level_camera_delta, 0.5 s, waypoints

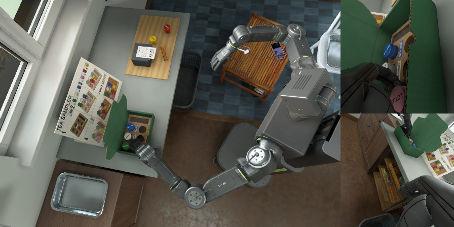R 174 1150 637, 0 100 0, -87 0 -50, 81, tips 13 -10 103, 18 89 104, 3 90 105, -11 90 102, -24 88 86. L -309 1231 188, -29 94 -18, 54 0 -84, 47, tips 12 -9 104, 20 -69 105, 5 -69 105, -8 -34 51, -18 -33 47. Base. Camera 2095, -10 95 30, 99 10 0

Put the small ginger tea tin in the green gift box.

R500500500t500500500i500500500m500500500r500500500l500500500 L511443528503501503501t500500500i500500500m500500500r500500504l500500503 B500500500
